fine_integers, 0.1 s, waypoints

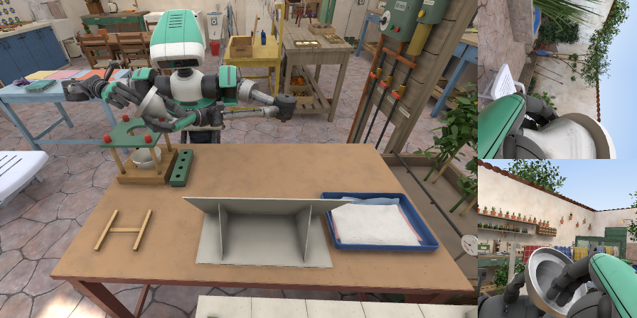R 479 -60 378, 14 82 -55, 71 31 64, 15, tips 15 33 124, 23 63 125, 6 63 125, -10 40 66, -22 39 59. L 521 -4 383, 2 -77 64, -87 31 39, 72, tips 14 -2 125, 21 -89 126, 4 -89 125, -12 -84 121, -28 -86 109. Base. Camera 1163 283 696, -77 -3 -63, -2 100 -3
47924,-5960,37805,-10813,-23324,-13295,1456,1534,3342,12384,2334,6317,12539,634,6278,12477,-990,4003,6564,-2150,3925,5922,52143,-399,38313,8009,-4426,9845,7171,1407,-206,12505,2075,-8861,12556,435,-8894,12512,-1208,-8417,12150,-2754,-8556,10882,0,0,0

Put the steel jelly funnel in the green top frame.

47872,-5783,37674,-10813,-23328,-13302,1806,1521,3023,12462,2331,6328,12553,633,6357,12519,-995,4016,6659,-2061,3934,5949,52169,-413,38322,8005,-4431,9847,5781,1399,-1794,12584,2089,-8209,12582,402,-8245,12503,-1208,-8217,12150,-2749,-8542,10885,-55,1,1
